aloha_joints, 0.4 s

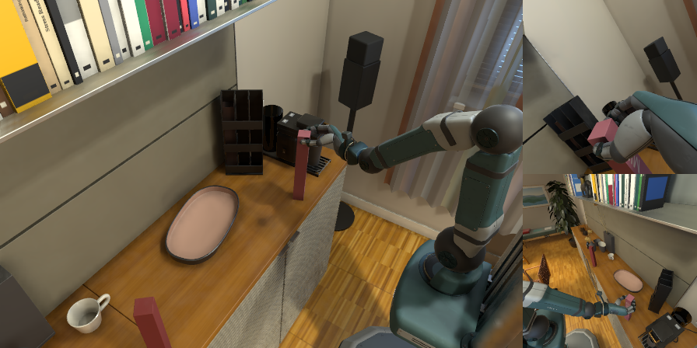R joints 18 0 139 -39 81, 573 -134 1131, 92 32 -24, 33 -94 0, 33, tips 15 21 124, 21 69 125, 4 69 126. Torso joints 591. Camera 144 767 1852, 41 -62 -66, -83 -55 0
[0.323, 0.008, 2.430, -0.674, 1.420, 0.35, 0.015, 0.021, 0.124, 0.021, 0.069, 0.125, 0.004, 0.069, 0.126, 0.591]

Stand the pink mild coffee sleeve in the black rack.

[0.322, 0.003, 2.429, -0.668, 1.420, 0.19, 0.016, 0.032, 0.122, 0.021, 0.060, 0.124, 0.004, 0.064, 0.124, 0.591]
